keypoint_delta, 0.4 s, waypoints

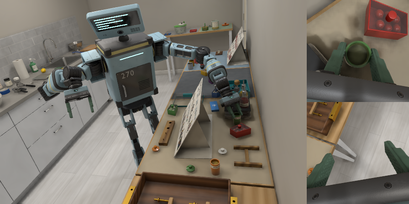R -433 484 958, 16 77 -62, -96 -1 -26, 90. L 360 762 1164, 23 78 -59, -93 1 -36, 41. Base. Camera 1682, -8 45 89, 98 17 0

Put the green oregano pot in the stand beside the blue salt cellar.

R500500500 L480373523528500504510500513 B500500500
